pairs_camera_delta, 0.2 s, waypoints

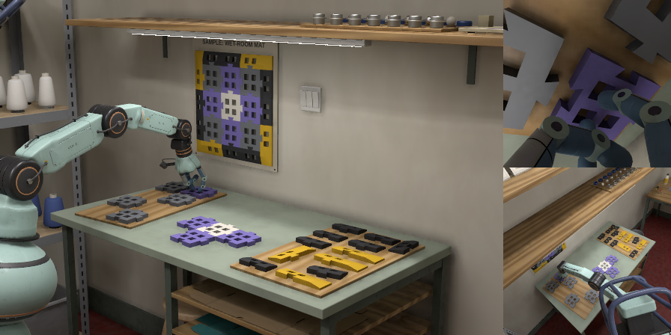R -214 80 2766, 19 87 46, 58 -48 66, 31, tips 0 28 102, 18 10 147, -19 11 147. Base. Camera 749, 0 -97 -23

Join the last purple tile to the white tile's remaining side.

position x=+0 y=+9 z=+2 thumb thumb_x=+0 thumb_y=+0 thumb_z=+0 index index_x=+0 index_y=+0 index_z=+0 middle middle_x=-1 middle_y=+0 middle_z=+0 | base forward=+0 left=+0 turn_left=+0.0
